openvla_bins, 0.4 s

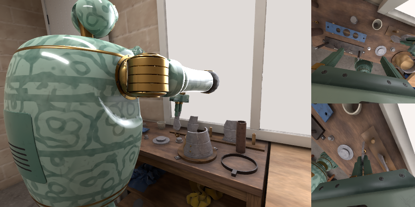R 128 63 918, -11 99 8, 85 5 53, 6. L -90 -87 961, 7 98 19, 83 4 -55, 110. Base. Camera 371, -7 -98 -19

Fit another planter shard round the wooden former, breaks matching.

132 130 100 135 219 145 0 128 128 128 128 128 128 255 128 128 128
